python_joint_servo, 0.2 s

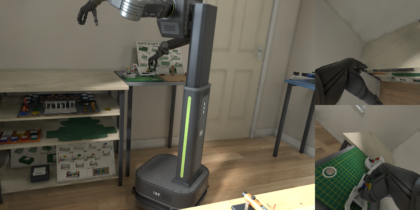R joints 0 67 -29 101 89 -36 -45, 408 -320 881, 2 3 -100, 65 76 4, 12, tips 12 22 104, 13 57 105, 6 36 62, -8 34 55, -18 33 50. L joints -61 74 81 131 80 -76 26, 380 401 1196, 0 0 -100, -100 0 0, 81, tips 13 10 103, 18 -89 104, 3 -90 105, -11 -90 102, -24 -88 86. Torso joints 845. Base. Camera -656 1469 1205, 46 -84 -29, -86 -50 6
right.servo_j([-0.004, 1.176, -0.504, 1.771, 1.546, -0.631, -0.783])
right.gripper.move(0.012)
right.move_thumb(0.012, 0.022, 0.104)
right.move_index(0.013, 0.057, 0.105)
right.move_middle(0.006, 0.036, 0.062)
right.move_ring(-0.008, 0.034, 0.055)
right.move_little(-0.018, 0.033, 0.050)
left.servo_j([-1.063, 1.299, 1.407, 2.287, 1.403, -1.323, 0.461])
left.gripper.move(0.081)
left.move_thumb(0.013, 0.010, 0.103)
left.move_index(0.018, -0.089, 0.104)
left.move_middle(0.003, -0.090, 0.105)
left.move_ring(-0.011, -0.090, 0.102)
left.move_little(-0.024, -0.088, 0.086)
torso.move(0.845)
base.move(0.000, 0.000, 0.000)

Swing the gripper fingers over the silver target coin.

right.servo_j([0.016, 1.158, -0.519, 1.749, 1.511, -0.640, -0.758])
right.move_thumb(0.013, 0.022, 0.104)
right.move_ring(-0.008, 0.034, 0.056)
right.move_little(-0.017, 0.033, 0.050)
